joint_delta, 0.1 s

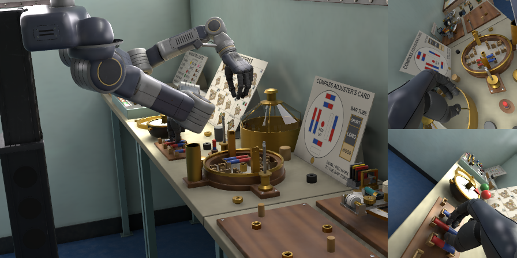R joints -22 61 -73 55 74 -44 -25, 380 303 30, 0 12 -99, -2 99 12, 15, tips 15 32 124, 24 62 125, 7 62 125, -10 40 66, -21 39 60. L joints 41 75 -62 69 92 -84 -47, 572 190 193, 0 0 -100, -34 94 0, 16, tips 15 -31 125, 24 -62 125, 6 -62 125, -10 -40 66, -22 -39 59. Torso joints 613. Base. Camera -67 -1553 588, 26 93 -26, 96 -28 -6

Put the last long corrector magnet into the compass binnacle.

R500500500499501500499496t500503500i500497500m500496500r500500500l500501500 L500500500500500500500501t500500500i500500500m500501500r500500499l500500500 B500500500
